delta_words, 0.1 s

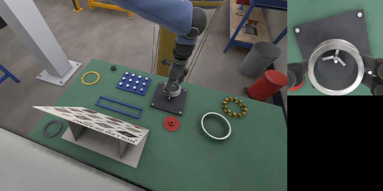R 157 582 452, 0 100 0, 60 0 80, 81, tips 0 -52 176, 15 52 178, -15 52 178. Base. Camera 707, 0 83 56, 100 0 0

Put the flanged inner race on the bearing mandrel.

R left 1 down 20 away 1 tipaway 0 close 15t500526496i500479498m500479498
